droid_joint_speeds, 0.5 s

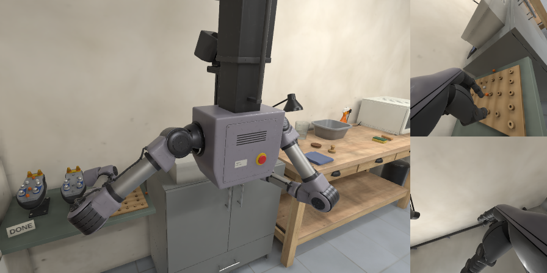R joints -47 18 140 42 64 -153, 237 -423 385, 2 -73 68, 82 40 41, 96, tips 15 -12 123, 26 105 124, 5 106 125, -16 106 122, -40 102 103. L joints -15 57 115 70 -41 -44, 454 401 119, 33 5 -94, -60 78 -17, 11, tips 15 -28 124, 22 -65 126, 5 -44 74, -11 -40 66, -27 -37 59. Torso joints 476. Base. Camera -663 490 813, 83 -45 -34, -47 -88 3

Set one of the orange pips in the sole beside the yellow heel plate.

[0.00, 0.00, 0.00, 0.00, 0.00, 0.00, 0.00, 0.000, 0.000, 0.000, 0.000, 0.000, 0.000, 0.000, 0.000, 0.000, 0.000, 0.000, 0.000, 0.000, 0.000, 0.000, 0.28, -0.18, -0.26, 0.56, -0.15, -1.32, 0.88, 0.000, 0.000, 0.000, 0.000, 0.000, 0.000, 0.000, 0.000, 0.000, 0.000, 0.000, 0.000, 0.000, 0.000, 0.000, 0.000, 0.000, 0.000, 0.000]
